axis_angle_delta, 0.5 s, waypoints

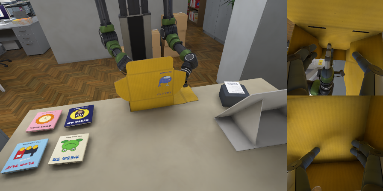R 488 -31 19, 0 -1 -100, 4 -100 1, 80, tips 0 -49 145, 12 49 147, -12 47 147. L 507 100 52, 2 -82 -57, 100 3 0, 92, tips 0 54 146, 12 -55 147, -12 -55 148. Base. Camera 1246 -61 595, -80 4 -61, 11 99 -8

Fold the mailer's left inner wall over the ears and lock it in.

right position: -0.1 0.0 -1.1; rotation: -0.94 -0.01 -0.33 1.2; gripper: 8.8; thumb: 0.0 -0.7 0.0; index: 0.0 -0.2 0.0; middle: 0.0 0.2 0.0
left position: -0.1 8.1 2.2; rotation: -0.52 0.77 -0.38 0.1; gripper: 10.2; thumb: 0.0 0.7 0.0; index: 0.0 -0.5 0.0; middle: 0.0 -0.5 -0.1
base: 0.0 0.0 0.0
